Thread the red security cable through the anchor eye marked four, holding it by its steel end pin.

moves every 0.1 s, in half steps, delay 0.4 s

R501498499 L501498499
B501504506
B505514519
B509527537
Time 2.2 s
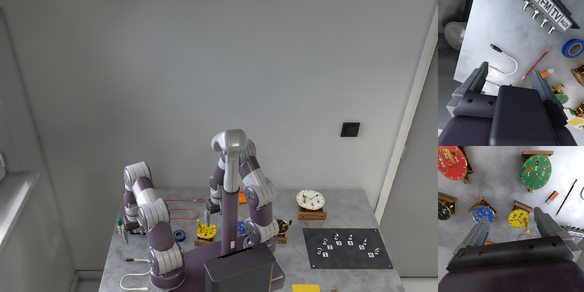C536 R504860602500600500408500461094e524741574 L413878593500600500592500539094e430761562

B512538552
B514544560
B514544561
B513540555
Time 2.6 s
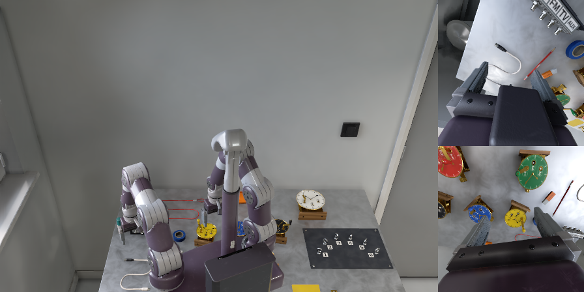C536 R499860602500600500409500458094e520741575 L407877590499600500591501542094e426761560

B510530542
B506517525
hold
hold
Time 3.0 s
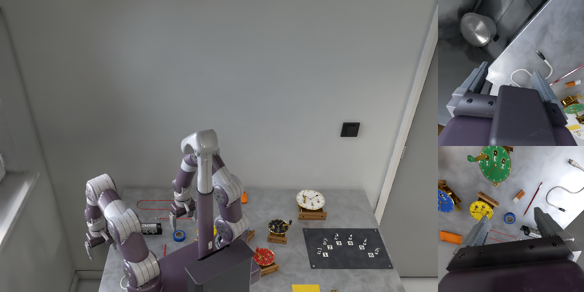C536 R463860596501600500418501443094e492741574 L375878569501600500582499557094e402761544

hold
hold
hold
hold
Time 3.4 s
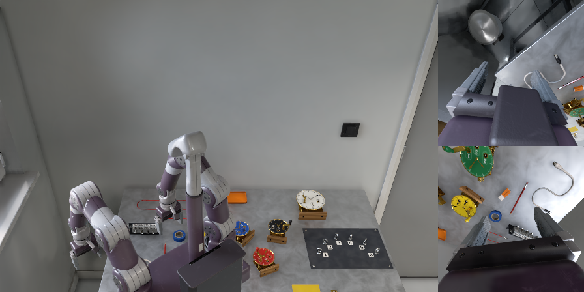C536 R451860593501600500422501438094e478741572 L365878560500600501578499562094e391761535

hold
hold
R498504516500510500497
R491508531500522500500
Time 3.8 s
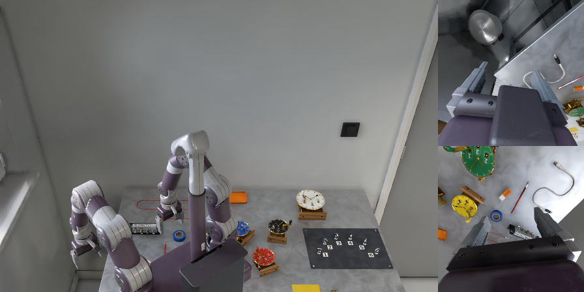C536 R452860593500600500422500438094e478741572 L366878560500600500578500562094e391761535

R486514544500532500495
R483516549500536500490
R483516555501538501500
R483516555501540501495
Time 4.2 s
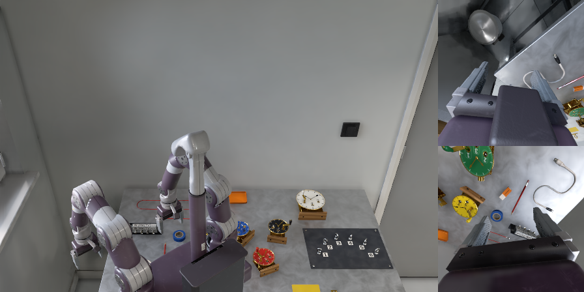C536 R452861595501600500419500442091e478742573 L366878560500600500578500562094e391761535

R483516555501540501500
R483516555503540500495
R483516555503540500500
R483516555500538500495
